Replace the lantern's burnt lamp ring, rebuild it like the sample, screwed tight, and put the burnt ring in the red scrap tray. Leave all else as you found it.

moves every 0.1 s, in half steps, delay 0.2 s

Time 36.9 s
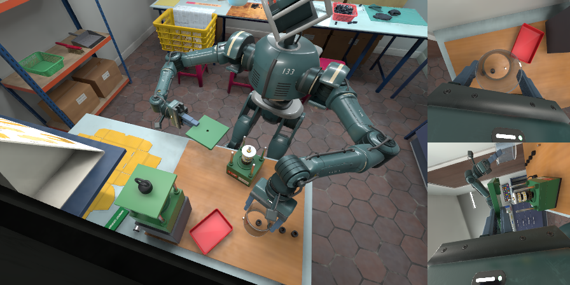C554 R487644374581501441500600501009e454640481 L535658288477594475426500568084e617621328

L499590479
L499570493
L498544499
L499522502
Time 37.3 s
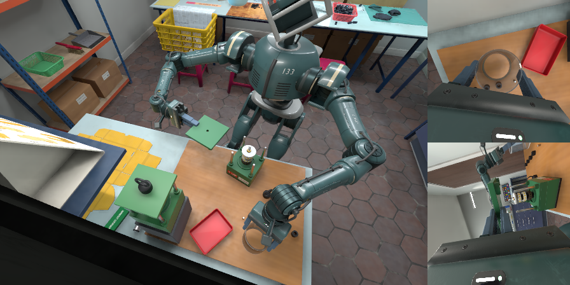C554 R487644374581501441500600501009e454640481 L535678281477594475427501568084e615629328

L500510500500500500522e502496501
hold
L499508502
L499498502
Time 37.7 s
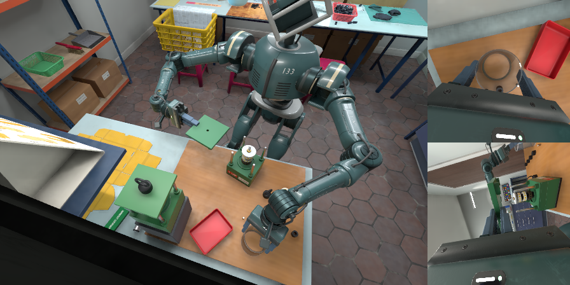C554 R487643374581501441500600501009e454640481 L535682281477594475427500568089e615630328

hold
hold
hold
hold
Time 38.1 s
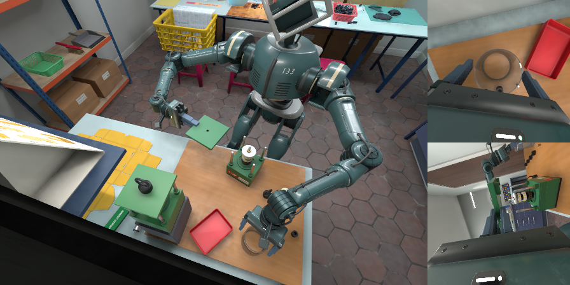C554 R487644374581501441500600501009e454640481 L535682281477594475427500568106e615630328

hold
L500476500
L500454500
L499448502
L501458507
L500464529500502500500
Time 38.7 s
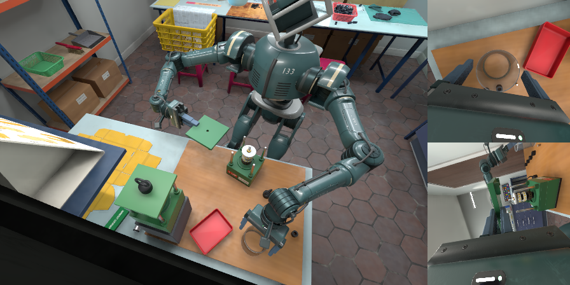C554 R487644374581501441500600501009e454640481 L535676281477594475427500568106e615627328

L500466555499506502500
L500462580499508502500
L499456595498510504466
L498454603499510502500
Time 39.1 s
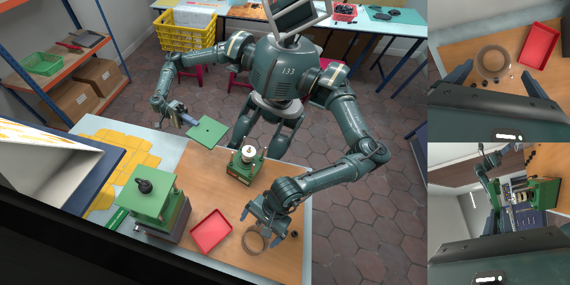C554 R487644374581501441500600501009e454640481 L535668289476594475429500570106e620624328

L498456606499510502500e523476502
L498456606501510503500
L500460606501512503500
L499460608499512502500
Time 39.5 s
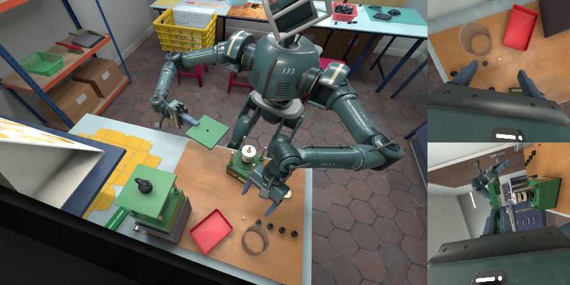C554 R487644374581501441500600501009e454640481 L535658311472593475434500575078e625619328

L498460607499510502500
L497462609499510502500
L498466607499512502500
L498474601501510503500e474472503
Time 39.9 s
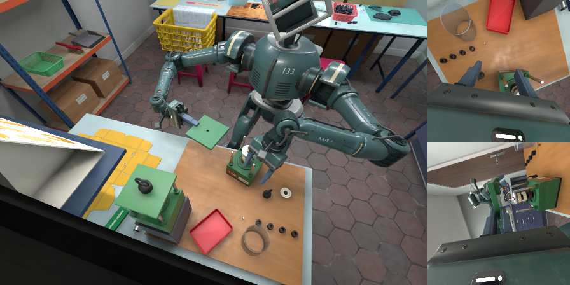C554 R487644374581501441500600501009e454640481 L536650334469592477440500580072e623616329

L500484589501508503500
L501500558500506500500
L500512529500504500500
L500512509
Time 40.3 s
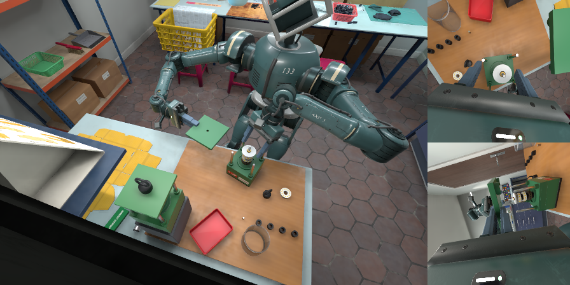C554 R487644374581501441500600501009e454640481 L536645354466591478446500584072e618611329

L499504502
hold
hold
L499516502
L499534502
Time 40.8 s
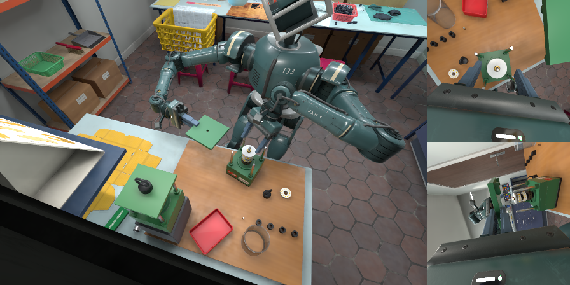C554 R487644374581501441500600501009e454640481 L536647356465591478447500585072e617612329

L502548501
L503550499
L500542500
L500528500500500500478
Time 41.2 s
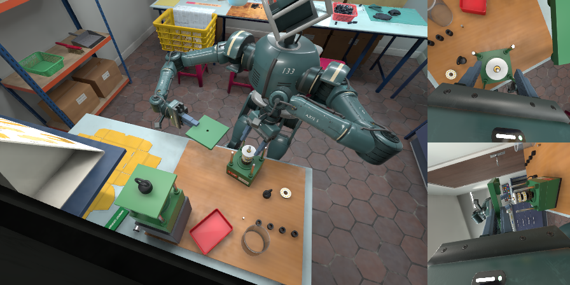C554 R487644374581501441500600501009e454640481 L536655356466591478447500585072e618616329

L500516500
L500508500
hold
hold
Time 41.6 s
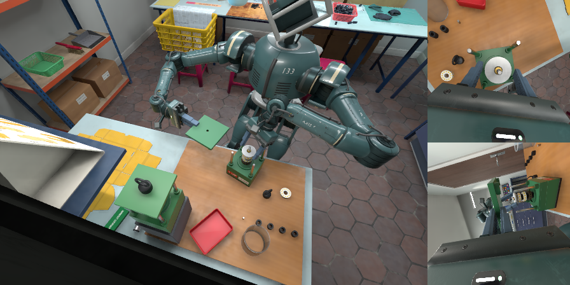C554 R487644374581501441500600501009e454640481 L536660356466591478447500585058e618619328

hold
L500500500500500500493
L500500500500500500504
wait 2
L500482500
L500464500
L500444500
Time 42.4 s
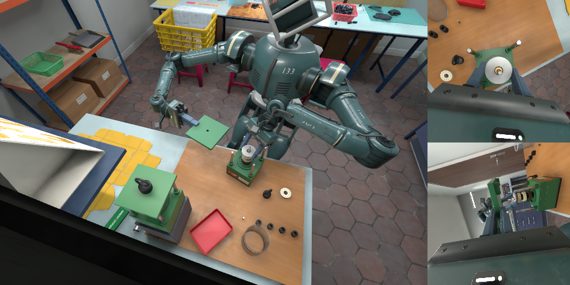C554 R487644374581501441500600501009e454640481 L536659356466591478447500585054e618618328

L500434500
L500440500
L502456496
L513478482
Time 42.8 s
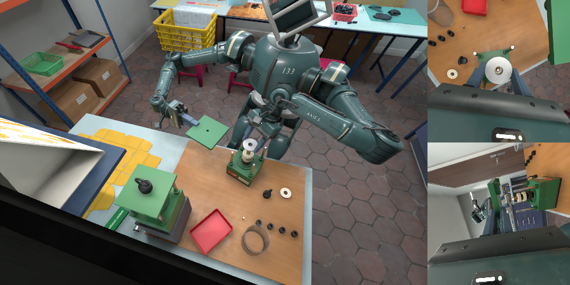C554 R487644374581501441500600501009e454640481 L536647356466591478447500585054e617612329

L527498462
L544516441e572518501
L555526426e590526505
L561532423e594530512
